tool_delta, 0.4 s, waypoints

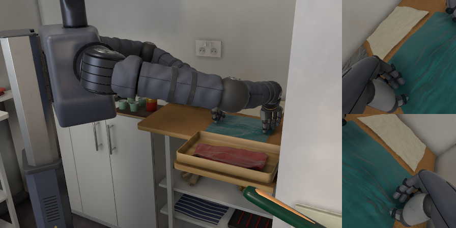R 352 538 1153, 2 100 5, 36 -5 93, 17, tips 15 31 125, 21 63 125, 4 63 125, -13 64 122, -28 65 110. L 181 535 1250, 4 100 4, -68 6 -73, 17, tips 15 -31 125, 21 -63 125, 4 -63 125, -13 -64 122, -28 -66 109. Base. Camera 1421, -1 37 93, 100 3 0

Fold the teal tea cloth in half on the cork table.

R500501500501500500543t500478500i500522500m500521500r501522500l501519500 L500500500499500500543t500521500i500478500m500479500r500478500l500480500 B500500500
